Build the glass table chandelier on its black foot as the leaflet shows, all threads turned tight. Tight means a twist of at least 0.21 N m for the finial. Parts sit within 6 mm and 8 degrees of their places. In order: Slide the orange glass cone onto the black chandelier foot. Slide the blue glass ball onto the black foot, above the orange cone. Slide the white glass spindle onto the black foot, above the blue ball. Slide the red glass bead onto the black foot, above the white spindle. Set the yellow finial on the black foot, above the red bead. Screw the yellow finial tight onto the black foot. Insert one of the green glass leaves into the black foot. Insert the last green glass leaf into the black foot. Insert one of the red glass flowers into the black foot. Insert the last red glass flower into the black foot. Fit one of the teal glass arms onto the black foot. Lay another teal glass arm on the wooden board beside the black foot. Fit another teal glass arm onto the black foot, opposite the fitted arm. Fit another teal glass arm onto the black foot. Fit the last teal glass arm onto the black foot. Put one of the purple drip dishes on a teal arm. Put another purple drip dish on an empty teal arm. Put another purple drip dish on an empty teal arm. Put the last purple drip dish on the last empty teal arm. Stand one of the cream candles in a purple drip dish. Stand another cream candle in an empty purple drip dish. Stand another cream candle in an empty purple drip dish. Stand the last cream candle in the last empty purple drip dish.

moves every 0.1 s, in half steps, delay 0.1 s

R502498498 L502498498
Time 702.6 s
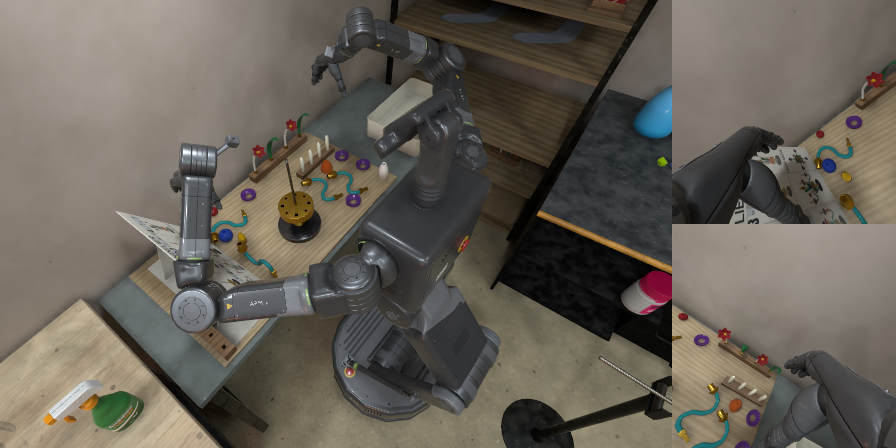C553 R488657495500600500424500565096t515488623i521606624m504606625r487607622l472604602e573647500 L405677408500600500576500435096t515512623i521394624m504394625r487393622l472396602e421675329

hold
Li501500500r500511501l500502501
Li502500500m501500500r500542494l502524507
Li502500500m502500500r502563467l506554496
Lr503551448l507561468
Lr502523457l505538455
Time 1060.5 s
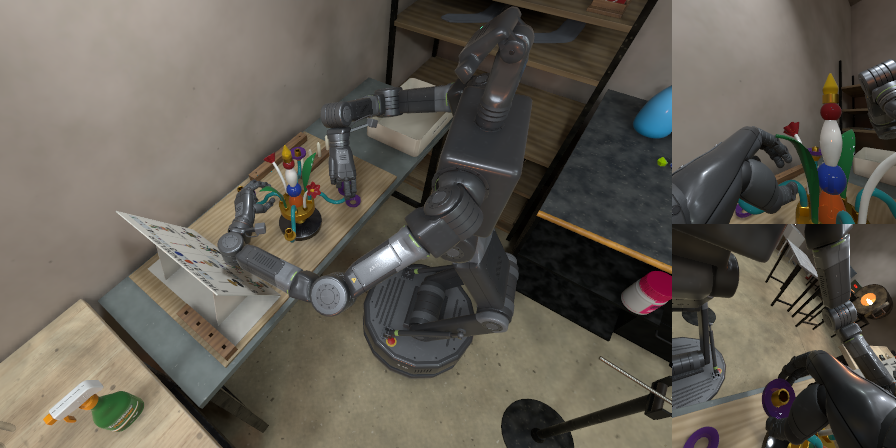C553 R499708439495600503516503401052t515511624i524578625m507577626r490543556l478541551e538688517 L439705433550549572538562431026t515474624i524433625m507432625r490460566l479461560e490698345

R504480500t500499500i500503500m500503500
R504464500t500498500i500503500m500503500
R506454502t500493500i500509500m500509500r500499504l500500502
R509452510t500493500i500509500m500510500l500499503
R514464535500498500500t500495500m500507500r500498507l501498506
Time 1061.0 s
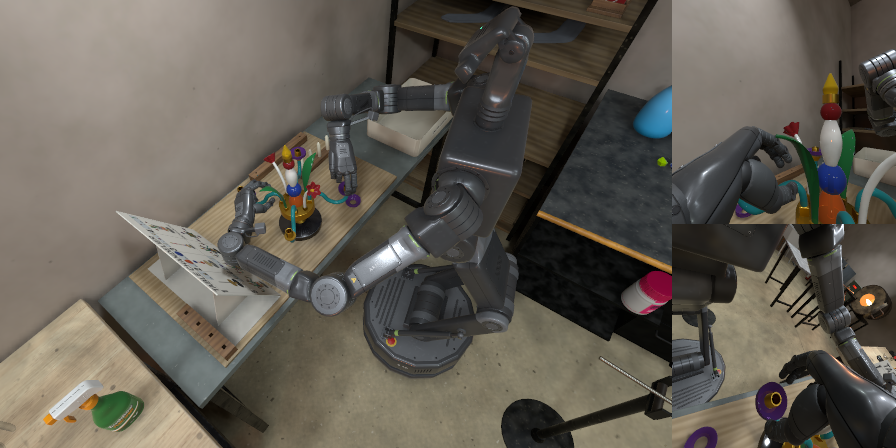C553 R500700439495600503516503401066t515506625i524587625m507587626r490542559l478541553e536684517 L439705433550549572538562431026t515474624i524433625m507432625r490460566l479461560e490698345

R521482561500496498500
R526502579498494498500r500501503l500500503
R530520586498490498500r500500502l500500502
R528548578498490498500r500500502l500500502
R523570563500490498500t500501500r500499502
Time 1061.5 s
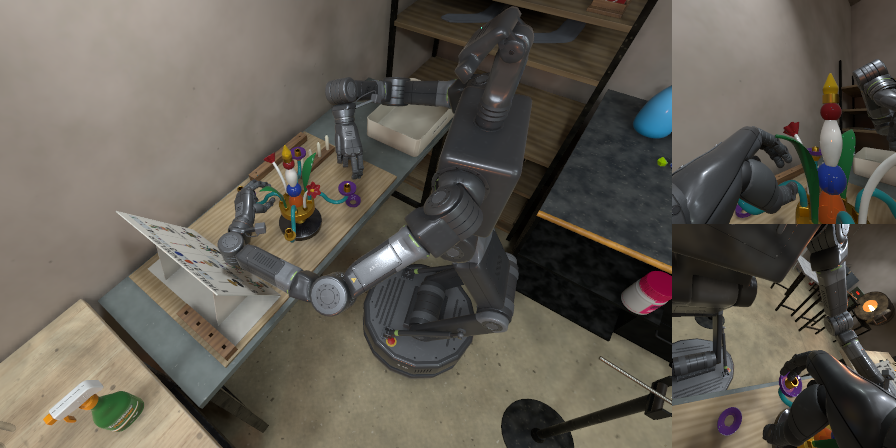C553 R505702458496600501522502403071t515503625i524589625m507589626r490541565l478539558e547686529 L439705433550549572538562431026t515474624i524433625m507432625r490460566l479461560e490698345

R516590547500488496500
R510598533500488496500
R501602514498490496500
R494602500500490498500e513534485
R487590483500490500500e495528476
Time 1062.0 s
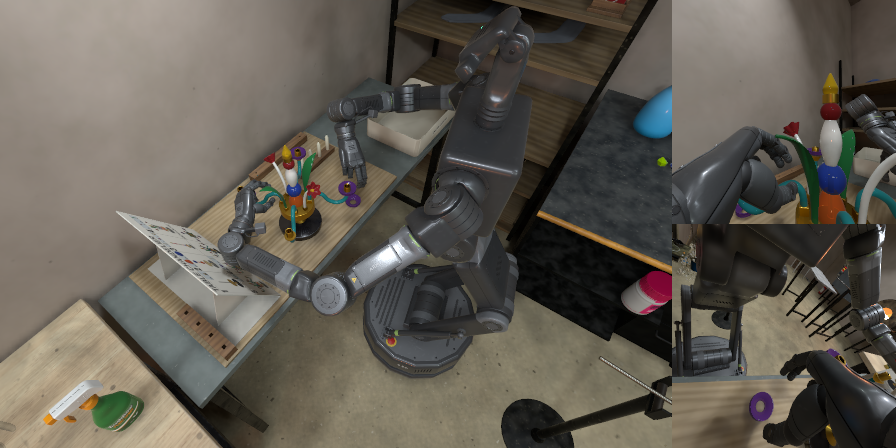C553 R506730464500600500533500405070t515504624i524589625m507589626r490541566l478539559e556697529 L439705433550549572538562431026t515474624i524433625m507432625r490460566l479461560e490698345

R483572475500492500500
R489540479
hold
hold
hold
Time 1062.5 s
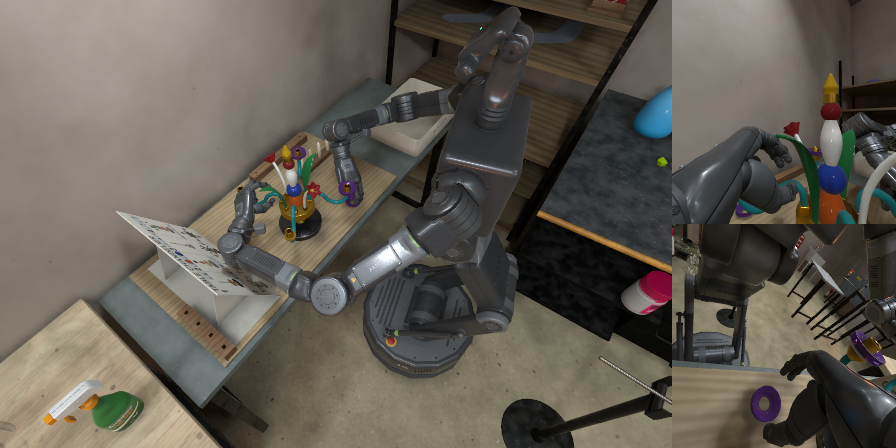C553 R504738461500600500535500406070t515504624i524589625m507589626r490541566l478539559e555700525 L439705433550549572538562431026t515474624i524433625m507432625r490460566l479461560e490698345

R502498502
hold
hold
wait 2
R504528502
R504554502
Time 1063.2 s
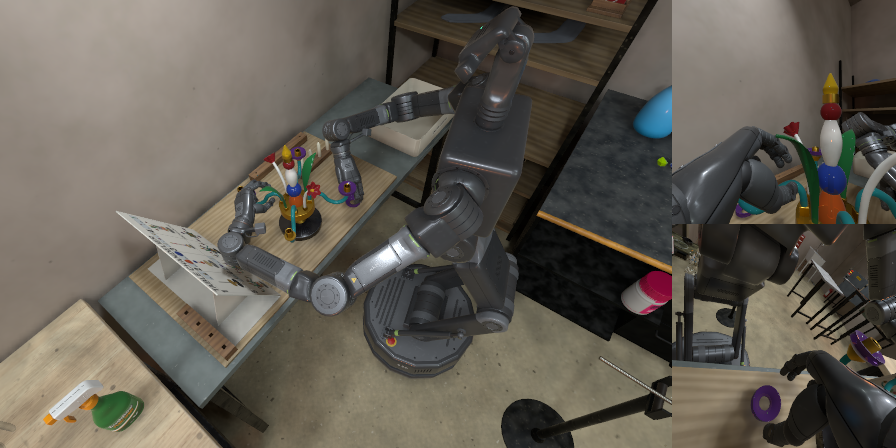C553 R504740461500600500535500406070t515504624i524589625m507589626r490541566l478539559e555701525 L439705433550549572538562431026t515474624i524433625m507432625r490460566l479461560e490698345

R504556502
R502536500498500500500
R502518500
R504506500500500500500
hold
